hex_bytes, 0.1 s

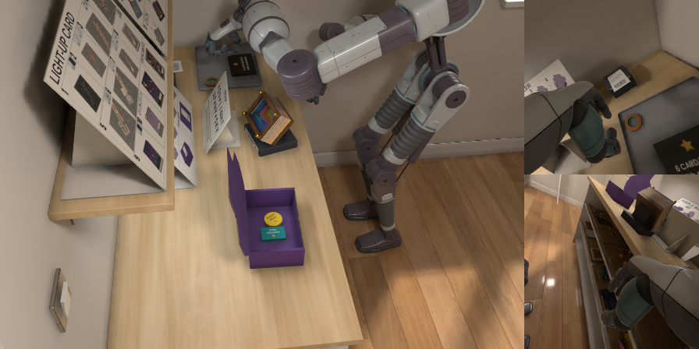R 237 1332 1782, 0 100 -1, -52 -1 -85, 43, tips 22 26 153, 30 90 155, 5 90 155. L -138 1128 1746, 1 100 -1, 97 -1 24, 11, tips 24 -36 133, 26 -81 135, 8 -54 93. Base. Camera 2063, 1 71 71, 100 -1 0

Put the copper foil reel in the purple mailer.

800800800800800800A358008008008008008008008008008637C18F780E7F57D0E68800800800800800800800800800800800800
